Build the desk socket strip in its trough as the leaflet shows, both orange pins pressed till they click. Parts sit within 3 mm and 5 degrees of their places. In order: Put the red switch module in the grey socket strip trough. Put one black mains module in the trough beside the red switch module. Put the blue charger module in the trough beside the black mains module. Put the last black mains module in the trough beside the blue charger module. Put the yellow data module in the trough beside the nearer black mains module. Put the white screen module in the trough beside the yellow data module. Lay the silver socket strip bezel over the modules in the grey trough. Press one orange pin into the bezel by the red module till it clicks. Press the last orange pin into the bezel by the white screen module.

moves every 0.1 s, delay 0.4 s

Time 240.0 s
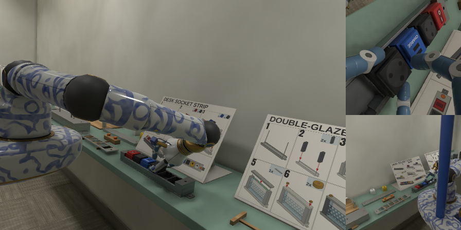C508 R494566439445560558541459582041t500467647i516509643m471517647e458507365

Rt500494500i515509503m495503500
Ri511507502
Ri506503501
hold
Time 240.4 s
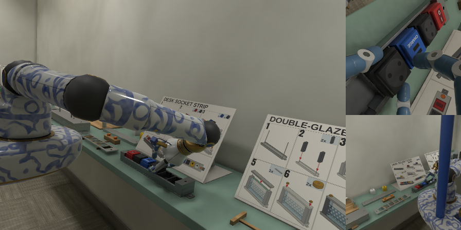C508 R494566439445560558541459582048t500464647i519511643m469518647e458507365

R500498500i502501500
R500489500
R499478501
R494470509499502499500
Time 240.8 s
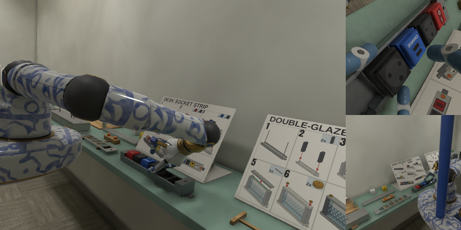C508 R494566439445560558540459582067t500458647i534520646m464521647e458507365

R488468521498505499500t500499500i501501500m499500500e491478491
R480478534497507498500e492481492
R475492543496509497500e492484493
R473498547496511497500
